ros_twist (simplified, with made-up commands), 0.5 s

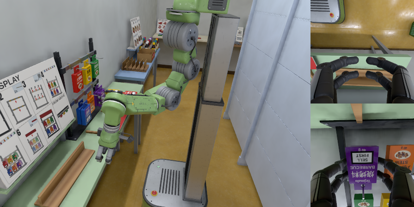R 539 -38 113, 100 1 -2, -1 100 0, 65, tips 18 -40 146, 18 41 146, -18 41 146, -18 -40 146. L 322 482 112, 17 0 -99, 0 100 0, 15, tips 18 15 130, 18 -15 131, -18 -15 131, -18 16 131. Base. Camera 75 1075 698, 9 -88 -47, -99 -14 6

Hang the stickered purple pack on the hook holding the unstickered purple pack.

right_twist: {linear: {x: -0.001, y: 0.000, z: 0.000}, angular: {x: 0.00, y: 0.00, z: 0.00}}
right_gripper: {position: 0.080}
right_thumb: {thumb_x: 0.000, thumb_y: -0.048, thumb_z: 0.004}
right_index: {index_x: 0.000, index_y: 0.058, index_z: 0.006}
right_middle: {middle_x: 0.000, middle_y: 0.058, middle_z: 0.007}
right_ring: {ring_x: 0.000, ring_y: -0.061, ring_z: 0.007}
left_twist: {linear: {x: 0.000, y: 0.000, z: 0.000}, angular: {x: 0.00, y: 0.00, z: 0.00}}
left_gripper: {position: 0.014}
left_thumb: {thumb_x: 0.000, thumb_y: 0.000, thumb_z: 0.000}
left_index: {index_x: 0.000, index_y: 0.000, index_z: 0.000}
left_middle: {middle_x: 0.000, middle_y: 0.000, middle_z: 0.000}
left_ring: {ring_x: 0.000, ring_y: 0.000, ring_z: 0.000}
cmd_vel: {linear: {x: 0.000, y: 0.000}, angular: {z: 0.000}}
